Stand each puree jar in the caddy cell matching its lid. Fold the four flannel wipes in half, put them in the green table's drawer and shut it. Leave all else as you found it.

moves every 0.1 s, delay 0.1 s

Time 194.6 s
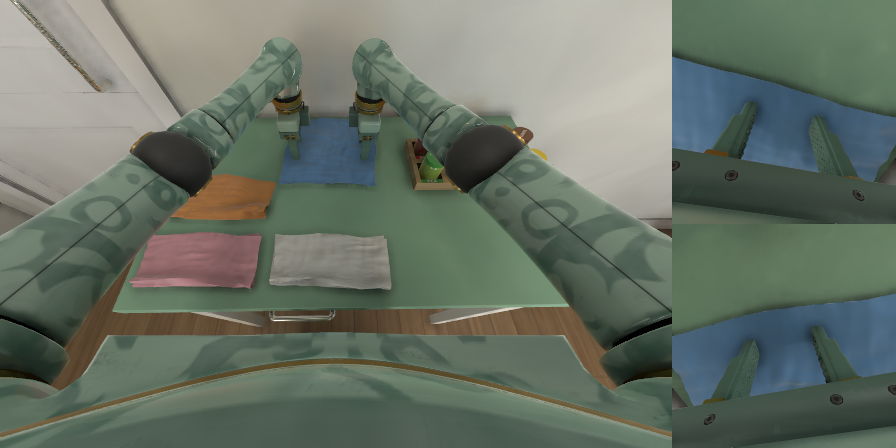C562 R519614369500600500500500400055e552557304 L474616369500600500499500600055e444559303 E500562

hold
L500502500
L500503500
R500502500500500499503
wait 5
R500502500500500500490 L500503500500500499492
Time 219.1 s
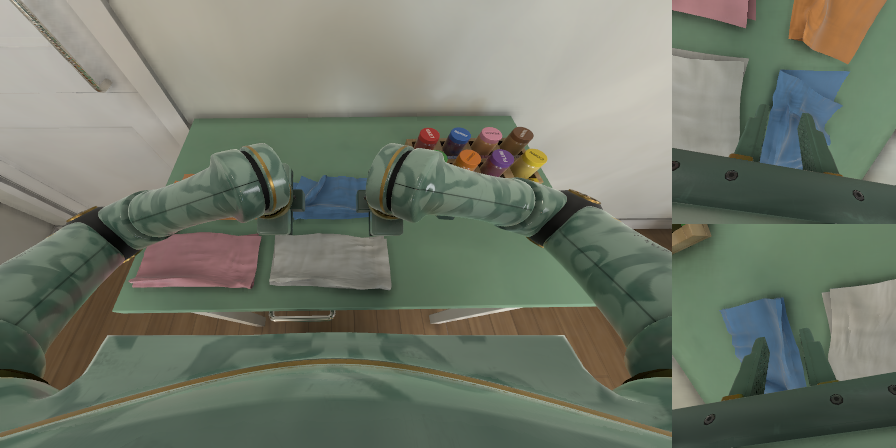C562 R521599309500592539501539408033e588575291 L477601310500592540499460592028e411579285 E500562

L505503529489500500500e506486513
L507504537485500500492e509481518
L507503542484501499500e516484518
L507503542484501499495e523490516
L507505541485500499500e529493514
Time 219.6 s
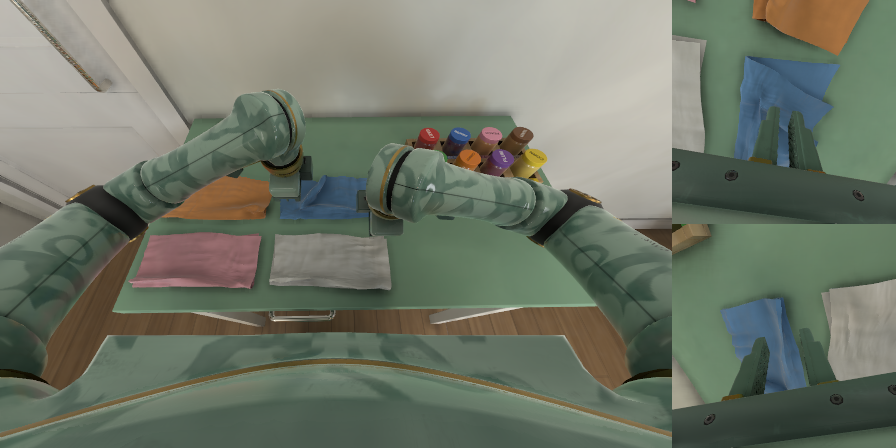C562 R521599309500592539501539408033e588575291 L480603325499598519500481598011e416573292 E500562

L507507537487500499495e532494512
L505512527492500500500e526501506
L502516518497500500500e519509499
L501518510
L500515505
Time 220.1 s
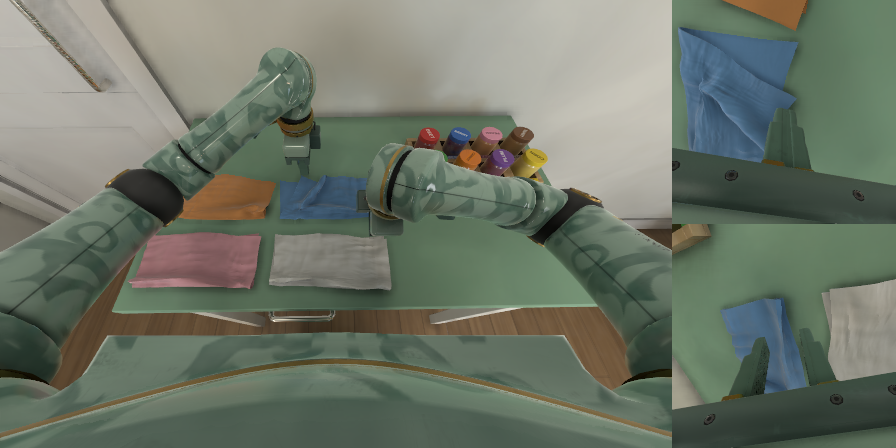C562 R521599309500592539501539408033e588574291 L482608342500600499500501600000e429571296 E500562

L500513501
L500508501
L500504500
hold
L500500499
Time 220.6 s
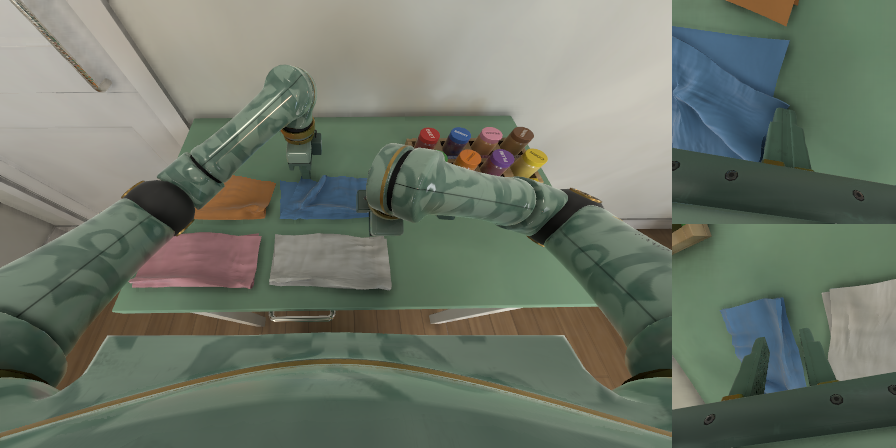C562 R521599309500592539501539408033e588575291 L483614343500600500500500600000e432575295 E500562

hold
hold
L499501499
L499503498
L499504497
L499504498
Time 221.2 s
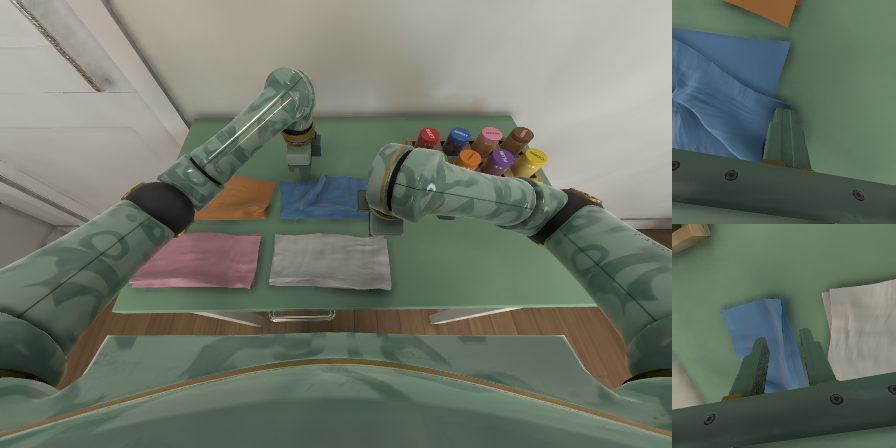C562 R521599309500592539501539408033e588575291 L482615343500600500500500600000e431576294 E500562

L499503498
hold
hold
L496503499
L492503499
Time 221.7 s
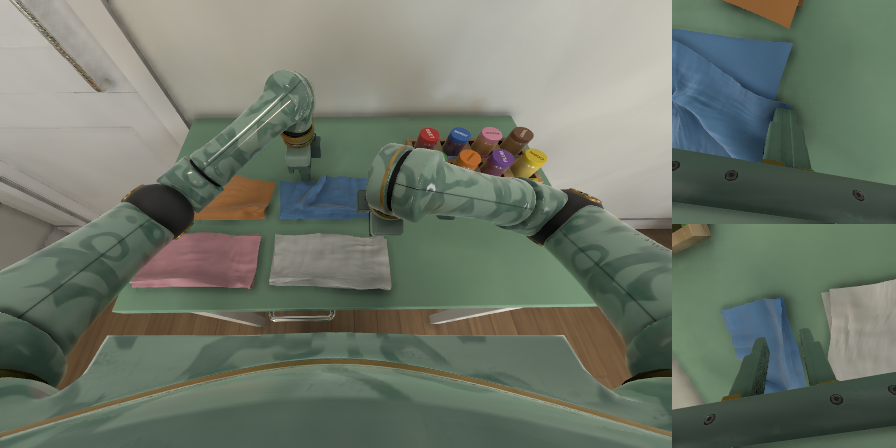C562 R521599309500592539501539408033e588575291 L482615343500600500500500600000e431576294 E500562

L489503499
L488503499
L488503500
L488503500
L488503500
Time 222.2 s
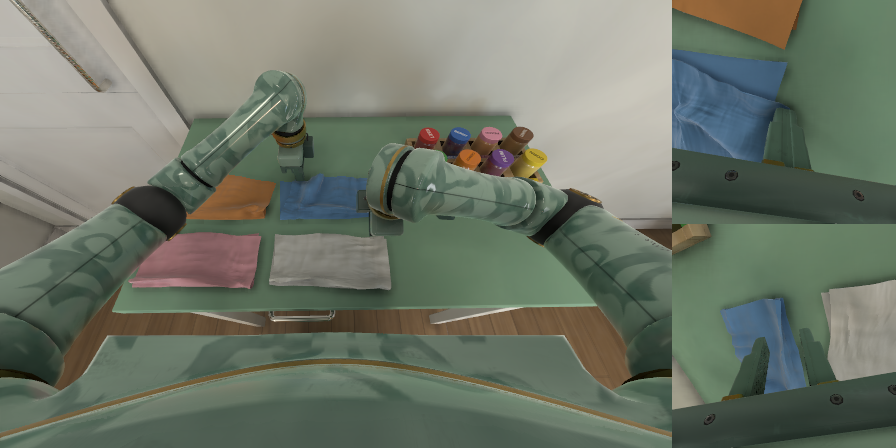C562 R521599309500592539501539408033e588575291 L478615343501600500500500600000e427576293 E500562

L489503500
L488503500
L487502500
L487502501
L488503501
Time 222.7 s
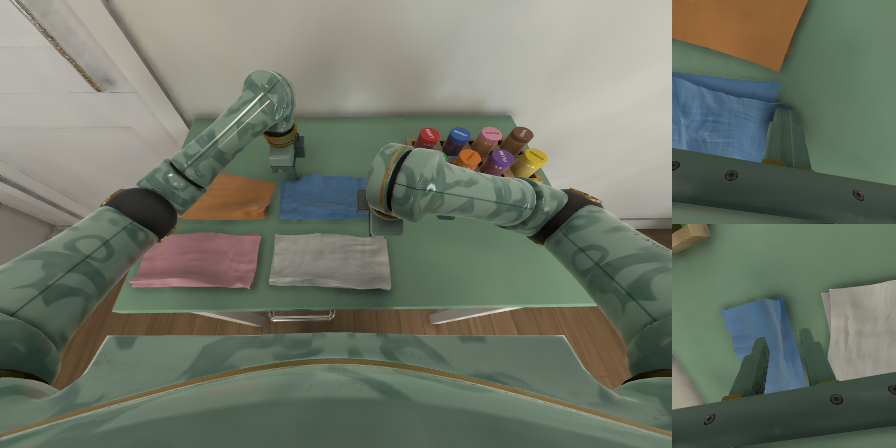C562 R521599309500592539501539408033e588575291 L473615343501600500500500600000e424576292 E500562

L489502500
L489502500
L492502500
hold
hold
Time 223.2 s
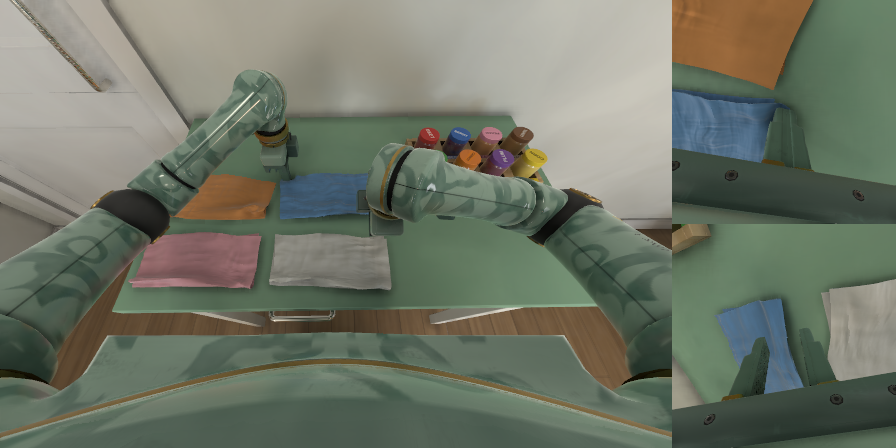C562 R521599309500592539501539408033e588575291 L469615343501600500500500600000e421576291 E500562

hold
R502499499 L498499500
R505499499500500500503 L498494500
R508498498e511493499 L498488500
R512497498500501501504e514490499 L499483498501500501510
R517496499e520489497 L497481493502500501508
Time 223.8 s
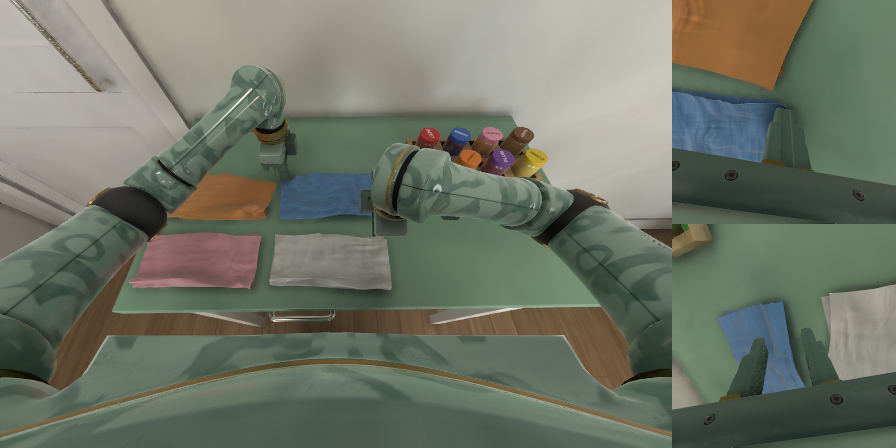C562 R523599309500592539501539408036e591574290 L469613343500600500500500600000e420575292 E500562

R521497501499500500500e523489494 L493482487504500500513
R525497504498500500500e528485491 L487485479508500500500e473501487
R528498506498500500504e530488487 L482488471511500500511e467506480
R530498507498500500500e528494482 L480490467512500500500e464505477
R530498508498500500500e526498480 L480491467511500500511e465502476
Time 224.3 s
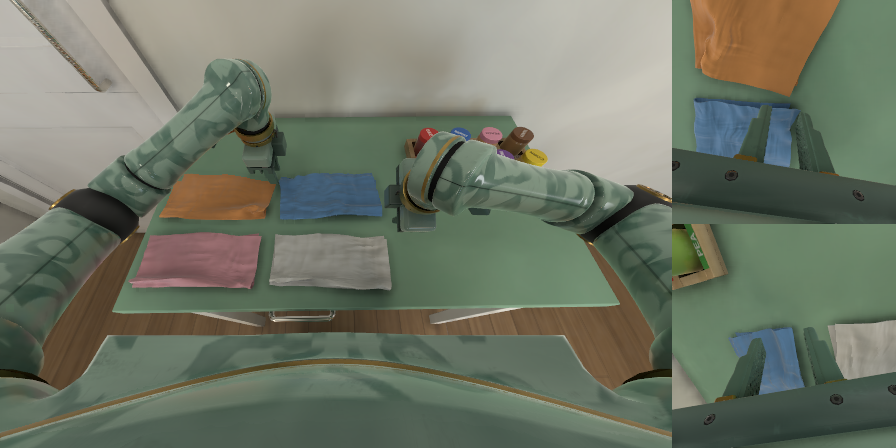C562 R534597310499593538500538407041e604567287 L464605335499599512500488599027e409573288 E500562

R530498508498500500500e524498479 L481490468511500501500e468501475
R530499508498500499503e522498479 L481490468511500501506
R525499506 L484491474509500500500
R517499504 L488494481507500500500
R509499503500501500500 L494497490
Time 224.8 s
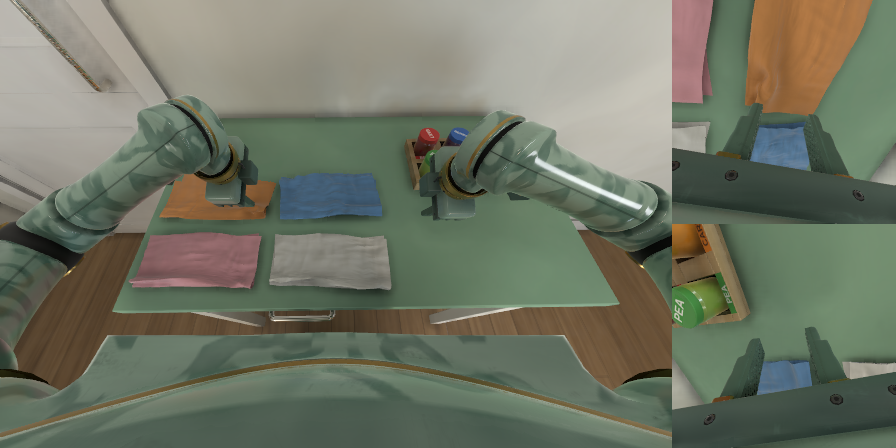C562 R548597315500594535501535406044e615566277 L454600320499595531500469595044e393574276 E500562

hold
R501500500
hold
hold
B495500500
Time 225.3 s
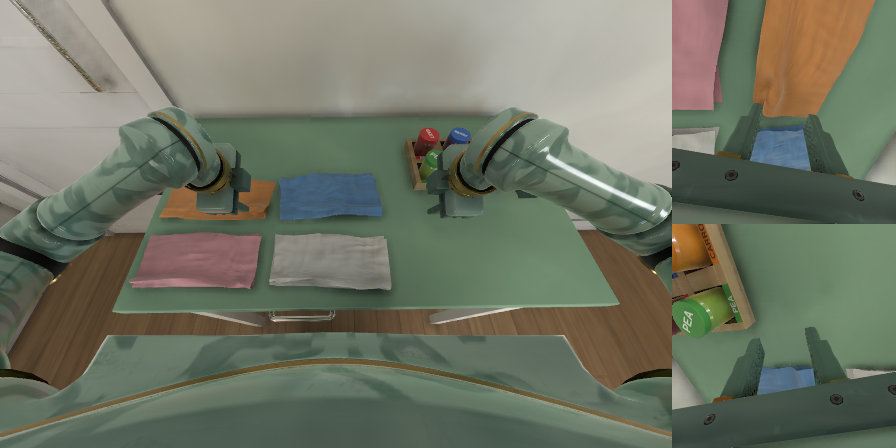C562 R551597315500594535500535406044e617566275 L453599317499594534500466594044e391574273 E500562

B486500500
B475500500
B465500500
B455500500
B447500500
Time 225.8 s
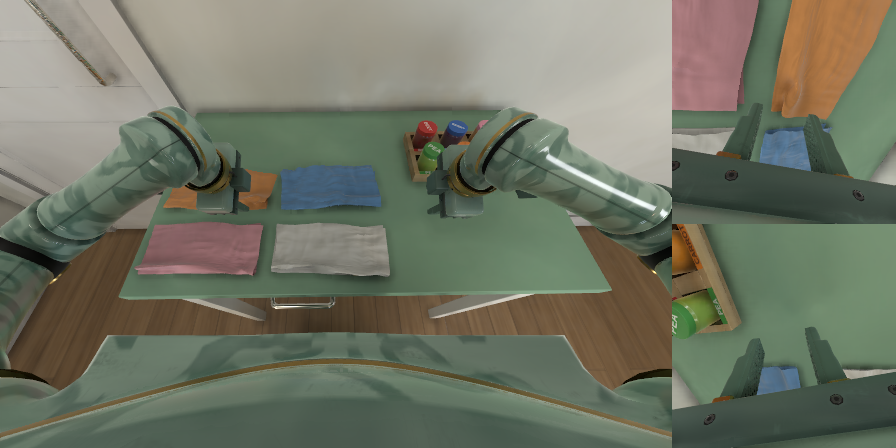C562 R551597315500594534500534406044e617566275 L453599317499594534500466594044e391574273 E500562

B441500500
B436500501
B432500501
B429500500
B428500500
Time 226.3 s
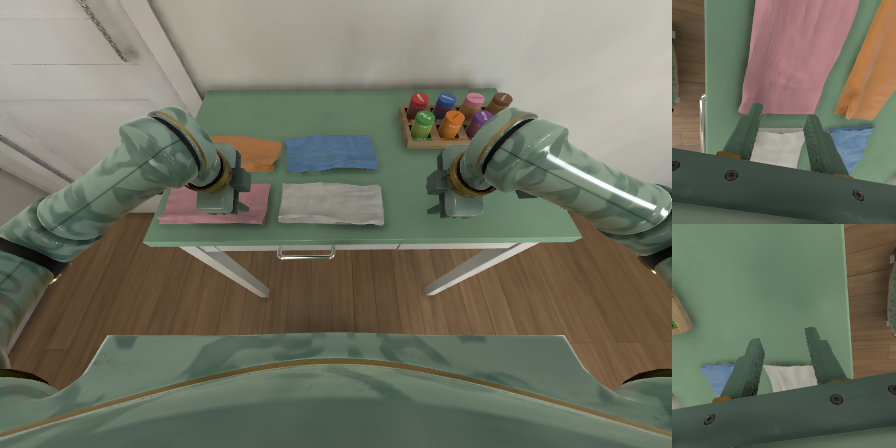C562 R551597315500594534500534406044e617566275 L453599317499594534500466594044e391574273 E500562

B429500500
B433500500
B437500500
B442499501
B449499501
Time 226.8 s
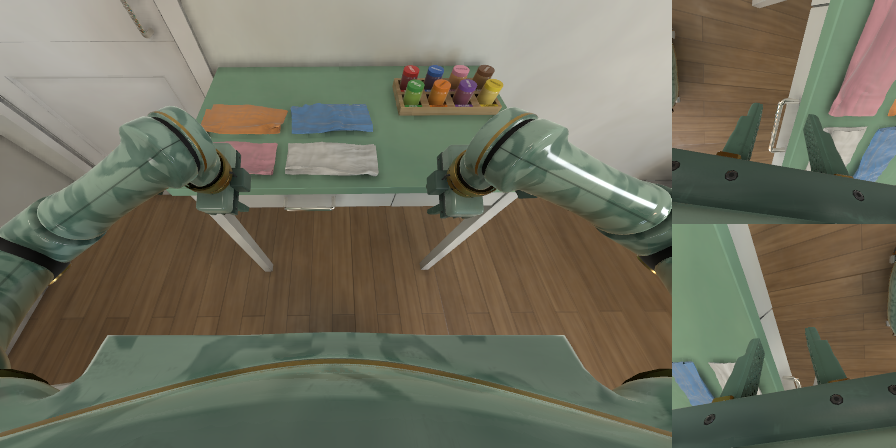C562 R551597315500594535500535406044e617566275 L453599317499594534500466594044e391574274 E500562

B458500500
B467501500
B477500500
B487500500
hold
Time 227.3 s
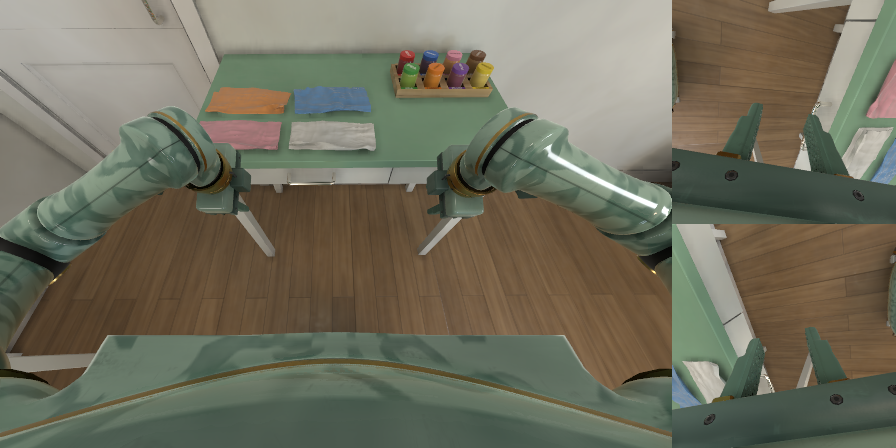C562 R551597315500594535500535406044e617566275 L453599317499594534500466594044e391574274 E500562

hold
L499500500
hold
hold
hold
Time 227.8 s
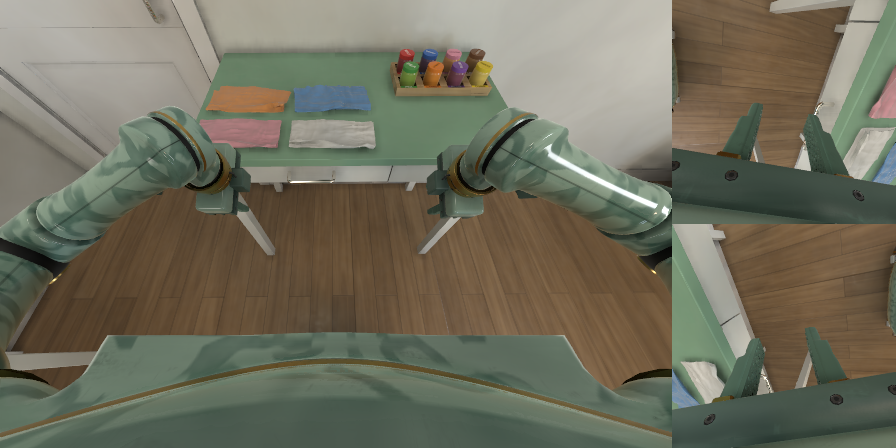C562 R551597315500594535500535406044e617566275 L453599317499594534500466594044e391574273 E500562

hold
L506505505503500500500
L513511512506500500500
L521519520510500500500
L527524525514500500500
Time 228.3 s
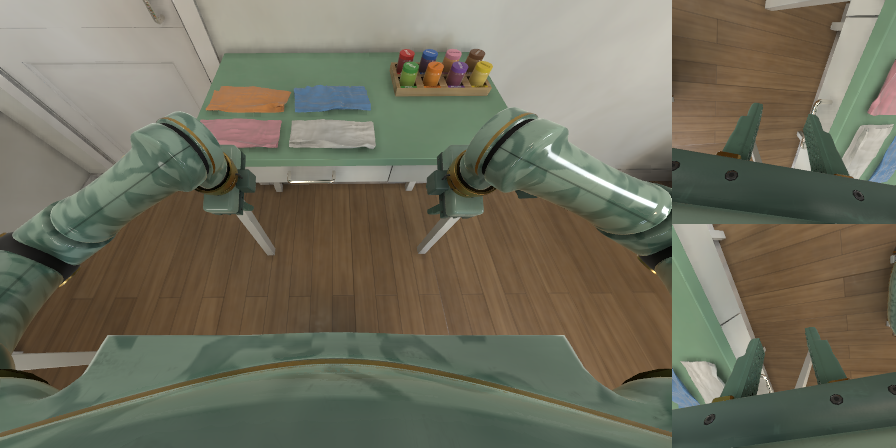C562 R551597315500594535500535406044e617566275 L455601320499593538500462593044e394577273 E500562

L530526527515500500500
L530526528516499500503
L529526528516499499500
L529526527516500499500
L526524526515501500500
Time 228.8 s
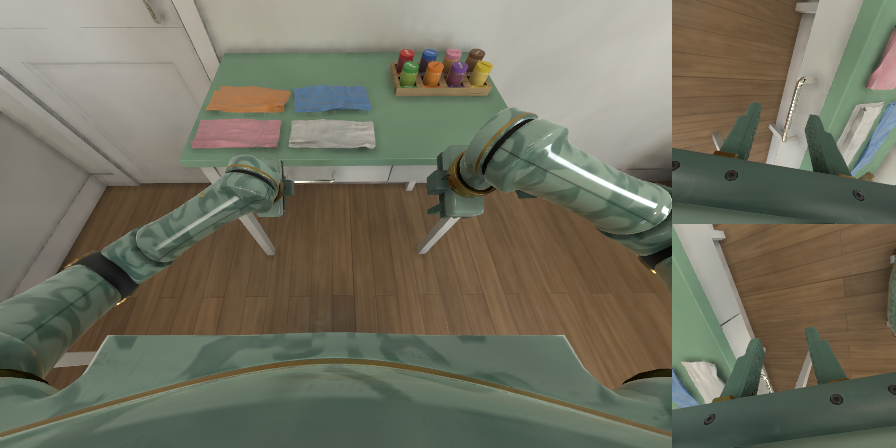C562 R551597315500594535500535406044e617566275 L470615333498581559498441581047e408591271 E500562

L523521524513501500500
L519517521511500499500e512500507
L515515519510500499500
L513514518509500500500
L512515517509501500500
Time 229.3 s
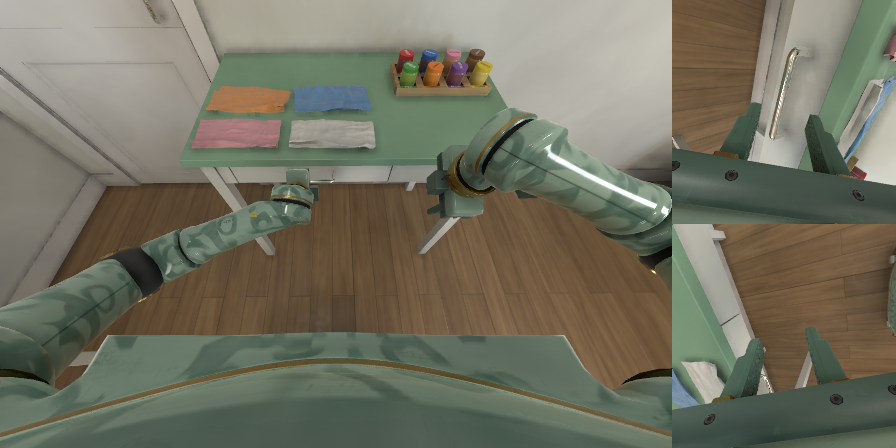C562 R551597315500594535500535406044e617566275 L481625346498566575499425566047e416592274 E500562

L510512514507501500500
L507508511505500500500
L504503506503500500500
hold
hold
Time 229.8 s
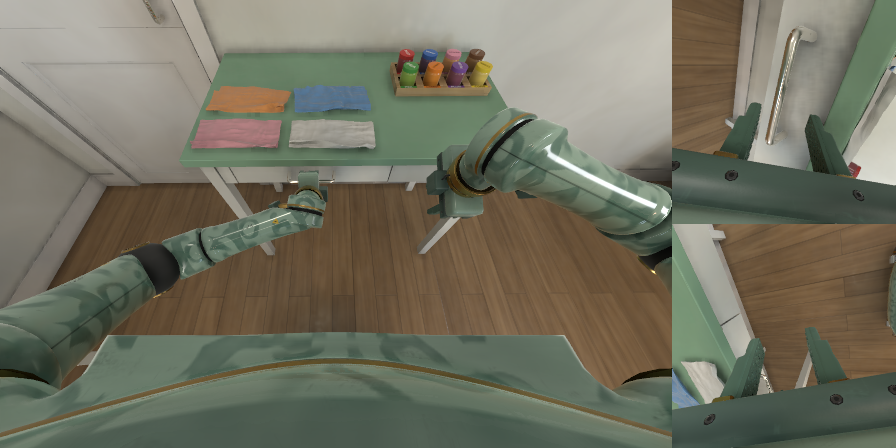C562 R551597315500594535500535406044e617566275 L485631352498558582499418558047e421593275 E500562

hold
L500502501500500499496
L500505504500500499491
L499508506
L499510507500500500496
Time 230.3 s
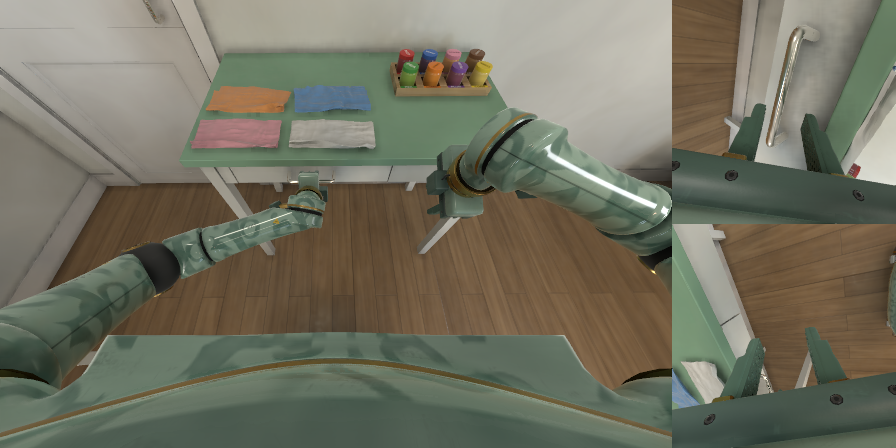C562 R551597315500594535500535406044e617566275 L485632353499557582499418557038e421593276 E500562

L499511508
L500510509
L500509511
L500508511500500499500
L500506509
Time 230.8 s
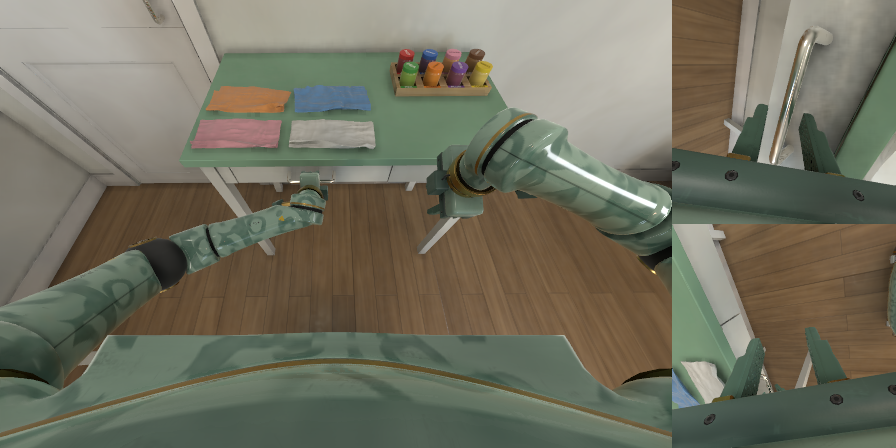C562 R551597315500594535500535406044e617566275 L485638358499557582499418557034e424592277 E500562

L499504506
L499502503
hold
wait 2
L500500500500500500466
hold
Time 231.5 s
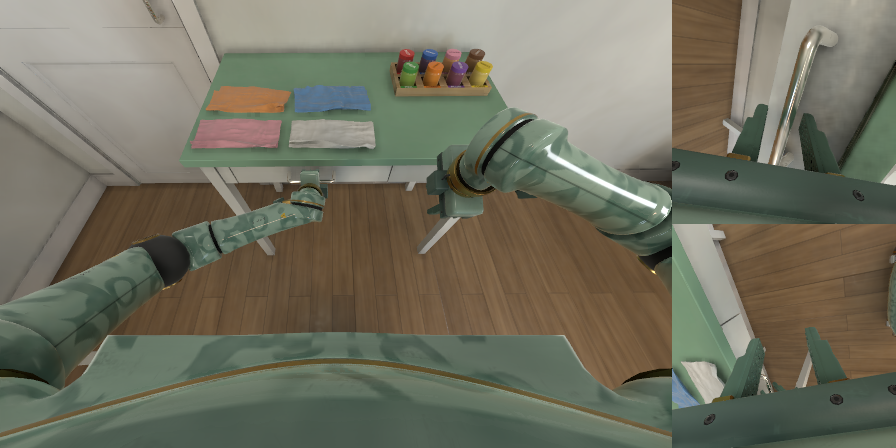C562 R551597315500594535500535406044e617566275 L485639361499557582498418557034e425592279 E500562

hold
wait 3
L500501497
L500501494
L501501491
L501501486
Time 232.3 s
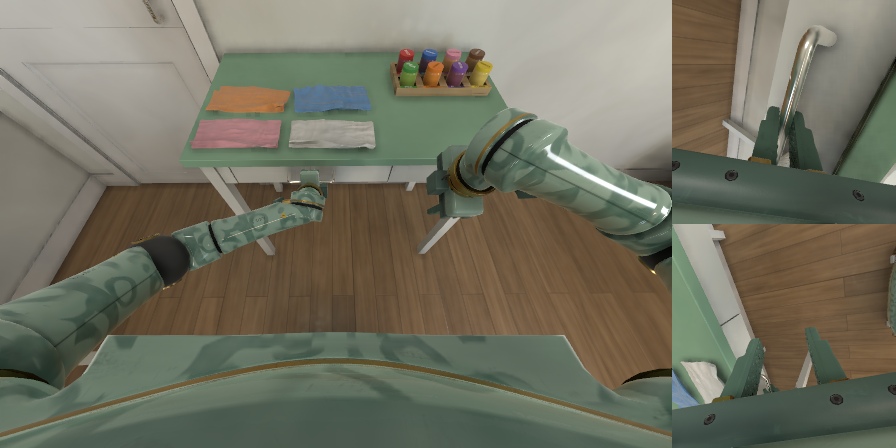C562 R551597315500594534500534406044e617566275 L485639361499557582499418557012e425592278 E500562

L501501482e495504494
L501501479e494505493
L501501476e494506490
L501501474e494507488
L501501473
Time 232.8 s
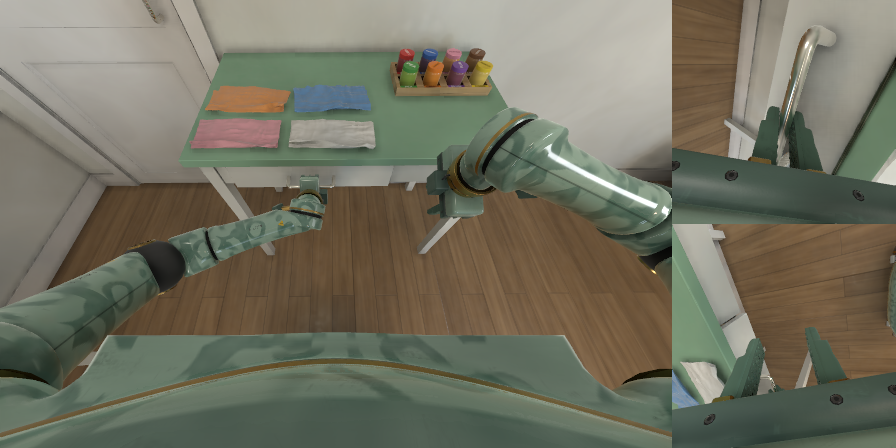C562 R551597315500594534500534406044e617566274 L485639356499557582499418557012e422593276 E500562

L501501472
L501501470
L501501470
L501501470
L501501470
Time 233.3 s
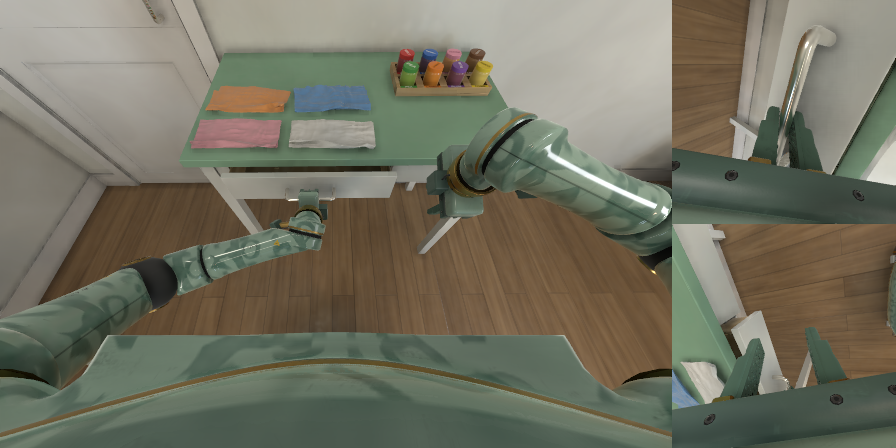C562 R551597315500594534500534406044e617566274 L485639343499557582499418557012e420597269 E500562

L501501473
L501502476
L501502481499500500500
L501502485e498502495
L501502489
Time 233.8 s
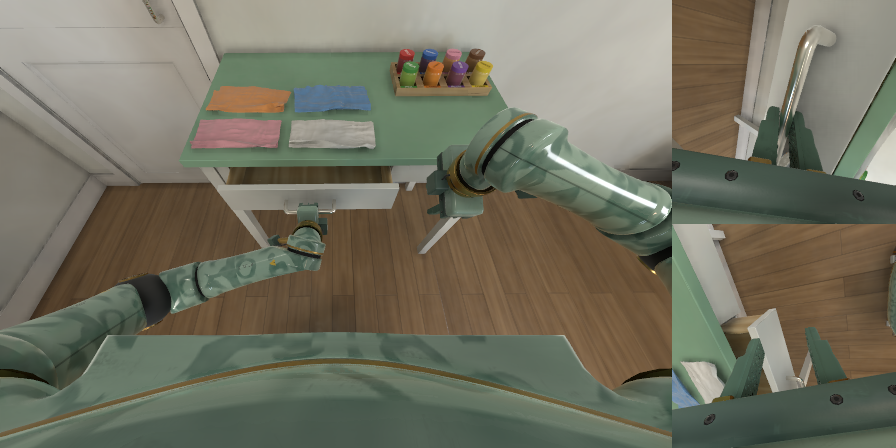C562 R551597315500594534500534406044e617566275 L485639334499557582498418557012e418600263 E500562

hold
hold
L501502489
L501502485
L501502479
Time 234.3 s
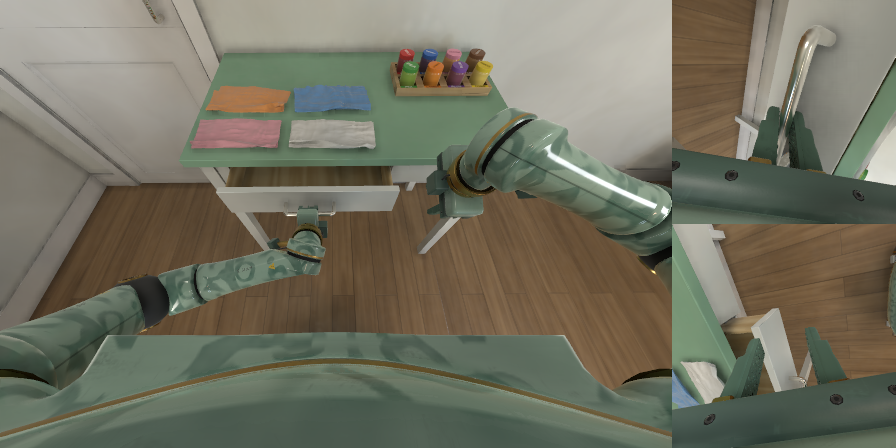C562 R551597315500594534500534406044e617566274 L485639331499557582498418557012e417600263 E500562

L502502476
L502502473
L502502470
L502502469
L502502469e498505485
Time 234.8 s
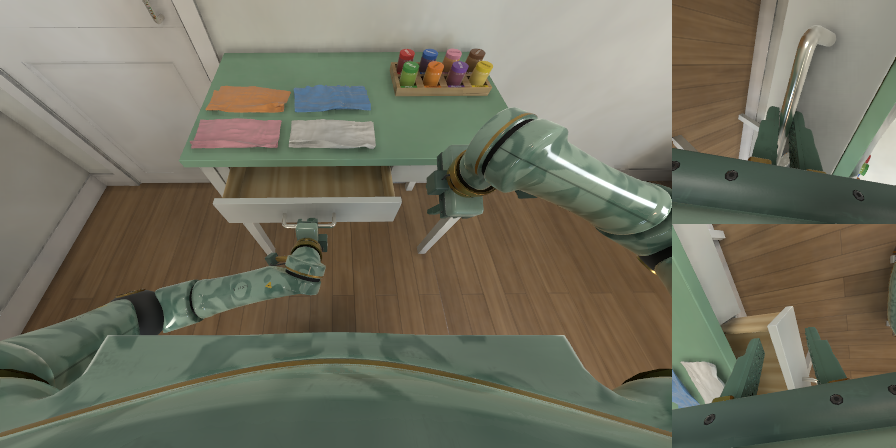C562 R551597315500594534500534406044e617566275 L485639321499557582498418557012e416602257 E500562

L502502471
L502502473
L502502477
L502502480
L502502486
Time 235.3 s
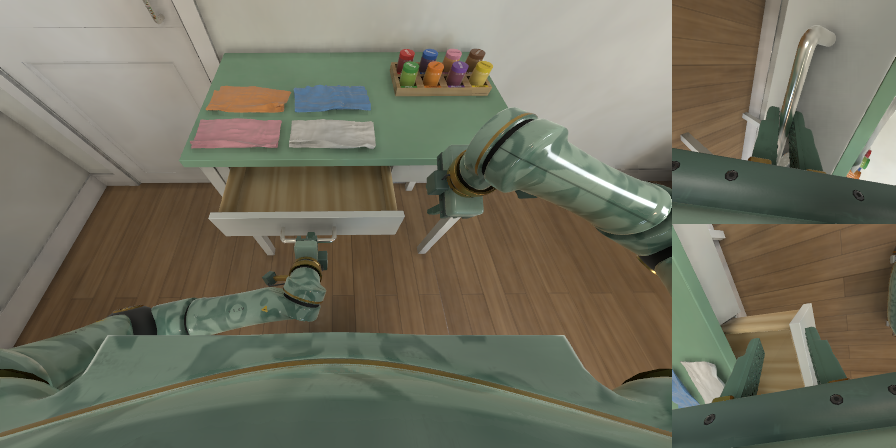C562 R551597315500594534500534406044e617566275 L485639311499557582498418557012e415604250 E500562

hold
hold
L502502490
L502502486
L502502482
L502502481
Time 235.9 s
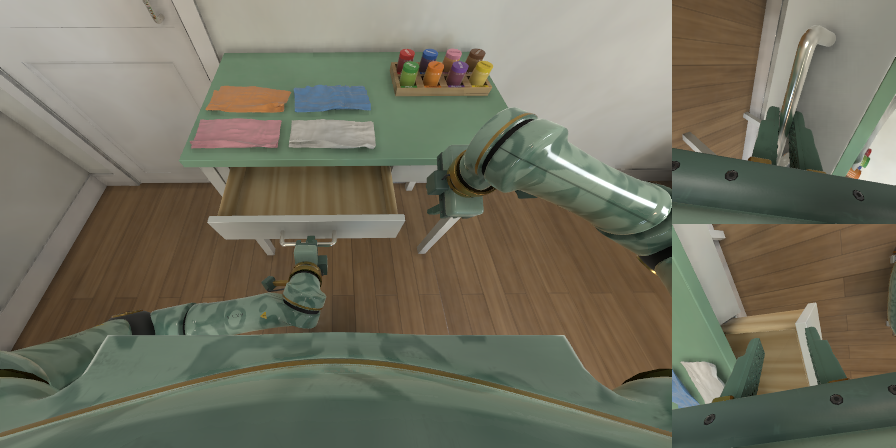C562 R551597315500594534500534406044e617566275 L485639308499557582498417556012e415604248 E500562

L502502481
L502502481
L502502481
L502502482
L502502483e500501494
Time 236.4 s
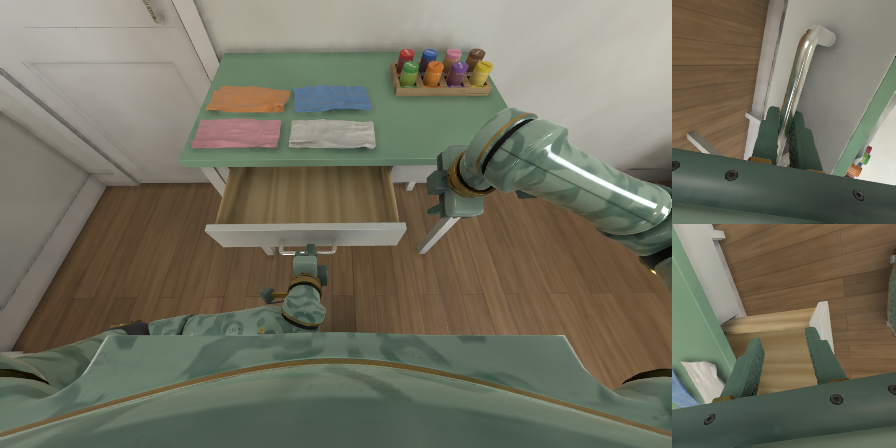C562 R551597315500594534500534406044e617566275 L485639302499556583498417556012e415605244 E500562

L502502485
L502502485
L502502486
L502502488
hold
